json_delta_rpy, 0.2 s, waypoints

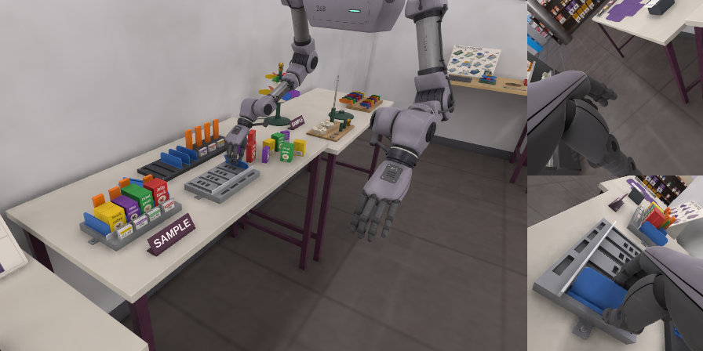R 243 -284 53, 4 0 -100, 99 15 4, 19, tips 14 32 124, 22 66 125, 5 66 125, -11 41 62, -27 38 56. L 487 386 220, 0 0 -100, -100 0 0, 96, tips 15 12 123, 26 -105 124, 5 -106 125, -16 -106 122, -40 -102 103. Base. Camera 1128 608 660, -67 -57 -47, -66 75 4

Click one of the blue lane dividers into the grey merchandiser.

{"right": {"position": {"x": 0.6, "y": 0.3, "z": 3.3}, "rotation": {"roll": 0.1, "pitch": 2.0, "yaw": 0.5}, "grip": 0.16, "thumb": {"thumb_x": 0.1, "thumb_y": 0.1, "thumb_z": -0.4}, "index": {"index_x": -1.1, "index_y": -7.3, "index_z": -0.9}, "middle": {"middle_x": 0.0, "middle_y": -1.6, "middle_z": 0.2}, "ring": {"ring_x": -0.1, "ring_y": -0.6, "ring_z": 3.0}, "little": {"little_x": -0.1, "little_y": -0.7, "little_z": 3.0}}, "left": {"position": {"x": -0.3, "y": 0.1, "z": -0.1}}, "base": {"forward": -0.4, "left": 0.5, "turn_left": 0.0}}
